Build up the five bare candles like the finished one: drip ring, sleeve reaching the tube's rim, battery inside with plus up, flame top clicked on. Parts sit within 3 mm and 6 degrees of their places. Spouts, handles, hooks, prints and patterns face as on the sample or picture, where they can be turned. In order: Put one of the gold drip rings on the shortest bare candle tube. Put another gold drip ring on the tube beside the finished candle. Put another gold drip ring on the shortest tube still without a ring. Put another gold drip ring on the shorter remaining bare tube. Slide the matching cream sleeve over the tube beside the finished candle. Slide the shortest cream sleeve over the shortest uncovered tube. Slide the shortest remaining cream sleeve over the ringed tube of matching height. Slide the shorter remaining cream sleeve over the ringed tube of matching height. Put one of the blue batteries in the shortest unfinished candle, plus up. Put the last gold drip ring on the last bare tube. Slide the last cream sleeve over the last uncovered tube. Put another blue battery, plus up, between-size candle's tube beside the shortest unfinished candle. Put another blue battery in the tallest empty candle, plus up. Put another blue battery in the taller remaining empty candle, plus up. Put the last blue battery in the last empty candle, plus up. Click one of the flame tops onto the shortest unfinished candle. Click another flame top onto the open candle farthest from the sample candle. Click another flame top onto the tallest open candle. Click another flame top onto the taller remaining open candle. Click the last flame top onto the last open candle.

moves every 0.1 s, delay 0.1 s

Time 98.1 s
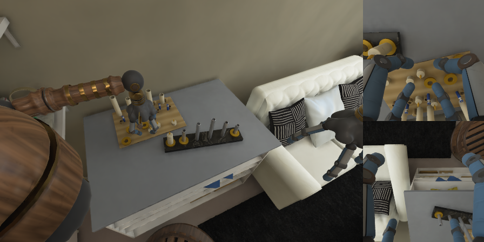C550 R627633327501600501407501538196t500390679i609500679m500609679r391500679e667552231 L446668379500600500440500420063t500541678i541500679m500459679r459500679e354593324 E522550

L453515500e481499468
L455516500
L461516500
L469517499
L481514499
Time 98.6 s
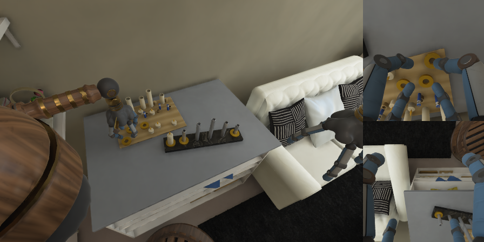C550 R627633327501600501407501538196t500390679i609500679m500609679r391500679e668552231 L424676379501600500440500420063t500541678i541500679m500459679r459500679e346594310 E522550

L491510499
L497505499
hold
hold
hold
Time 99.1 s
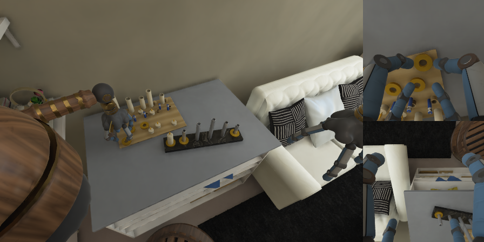C550 R627633327501600501407501538196t500390679i609500679m500609679r391500679e668552231 L418681379500600500440500420063t500541678i541500679m500459679r459500679e345596306 E522550

hold
hold
L501499499
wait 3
L500509499
L500520499
